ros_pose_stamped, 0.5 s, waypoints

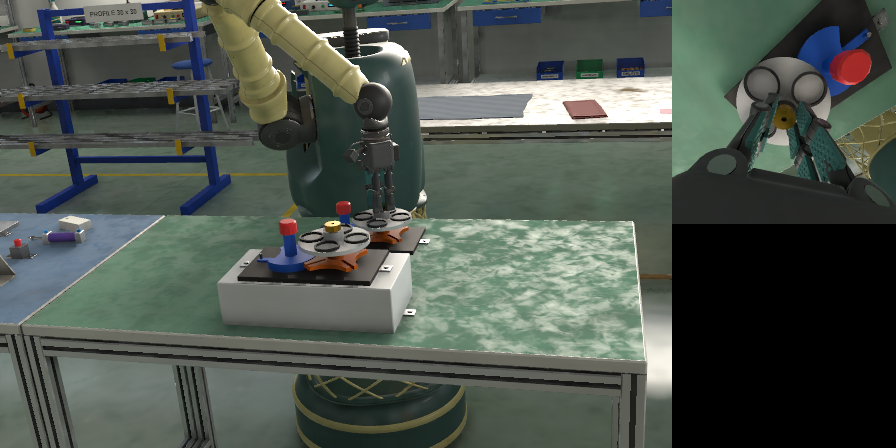R 589 -28 99, 0 1 -100, -98 -19 0, 25. Base. Camera 2404 -278 721, -94 7 -34, 11 99 -9
pose: {position: {x: 0.5887, y: -0.0280, z: 0.0991}, orientation: {x: -0.770, y: 0.637, z: 0.002, w: 0.002}}
gripper: {position: 0.0252}
base: {forward: 0.0000, left: 0.0000, turn_left: 0.000}

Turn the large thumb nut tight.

pose: {position: {x: 0.5885, y: -0.0278, z: 0.0989}, orientation: {x: -0.718, y: 0.696, z: -0.001, w: 0.001}}
gripper: {position: 0.0003}
base: {forward: 0.0001, left: 0.0001, turn_left: 0.000}
